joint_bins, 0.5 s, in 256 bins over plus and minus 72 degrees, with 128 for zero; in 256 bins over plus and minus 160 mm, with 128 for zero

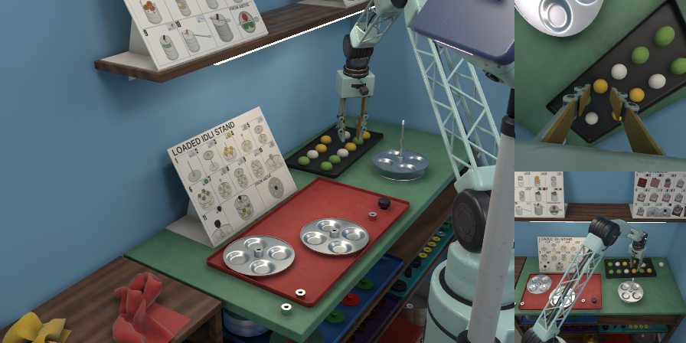R joints 45 44 85 -1 46 3, 679 -641 889, 7 -7 -99, 73 68 0, 52. Torso joints 14. Camera -175 1226 1715, 51 -74 -43, -83 -56 -2

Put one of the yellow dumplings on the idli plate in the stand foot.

128 130 129 128 125 128 76 128
